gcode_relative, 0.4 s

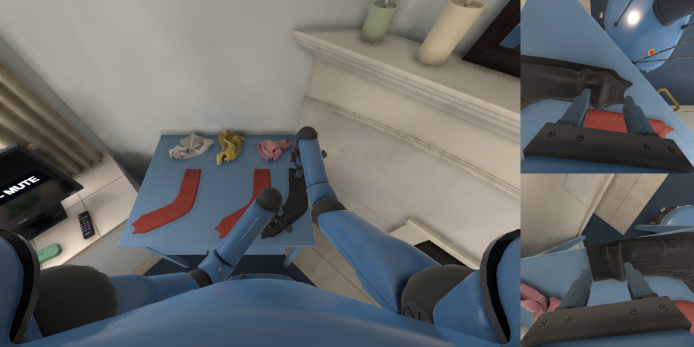R 630 -180 222, 0 0 -100, -100 -1 0, 60. L 362 -31 222, 0 0 -100, -57 82 0, 60. Base. Head 0 56. Camera 101 0 979, 56 0 -83, 0 -100 0

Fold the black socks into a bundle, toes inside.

T1 G91 G1 X-54.2 Y11.7 Z18.5 A0.0 B0.0 C-12.7 S60.1
T2 G91 G1 X10.7 Y71.8 Z20.6 A-1.6 B-3.1 C-0.5 S59.8
